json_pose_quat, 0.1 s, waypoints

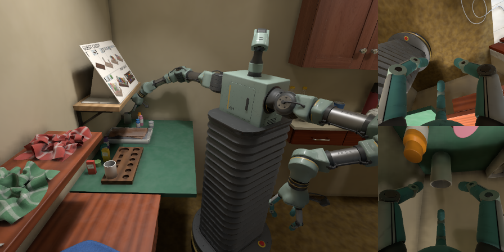R 359 -863 925, 49 -44 -76, 86 39 33, 79, tips 0 -48 146, 41 24 146, -41 24 146. L 245 415 905, 0 0 -100, 50 87 0, 60, tips 0 38 146, 33 -19 146, -33 -19 146. Base. Camera 857 648 1511, -52 -74 -43, -82 57 4
{"right": {"position": [0.359, -0.863, 0.925], "rotation": [0.348, 0.550, 0.758, -0.038], "gripper": 0.079, "thumb": [0.000, -0.048, 0.146], "index": [0.041, 0.024, 0.146], "middle": [-0.041, 0.024, 0.146]}, "left": {"position": [0.245, 0.415, 0.905], "rotation": [0.000, -0.257, -0.966, 0.000], "gripper": 0.060, "thumb": [0.000, 0.038, 0.146], "index": [0.033, -0.019, 0.146], "middle": [-0.033, -0.019, 0.146]}, "base": [0.000, 0.000, 0.000]}

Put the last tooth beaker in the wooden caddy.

{"right": {"position": [0.360, -0.861, 0.925], "gripper": 0.080, "thumb": [0.000, -0.047, 0.146], "index": [0.042, 0.024, 0.146]}, "left": {"position": [0.244, 0.416, 0.905], "rotation": [-0.002, -0.260, -0.966, -0.001]}}
